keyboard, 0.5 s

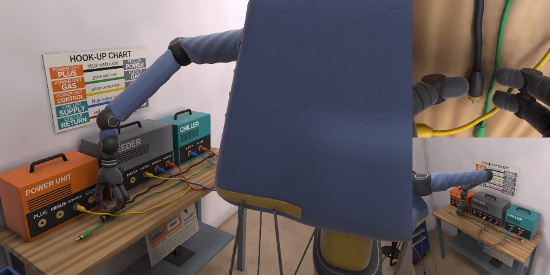R -396 683 1161, -4 98 -17, 90 -4 -43, 28, tips 0 -26 159, 15 24 160, -15 24 161. Base. Camera 719, 0 31 95, 100 1 0

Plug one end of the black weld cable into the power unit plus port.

> d3 w6 e1
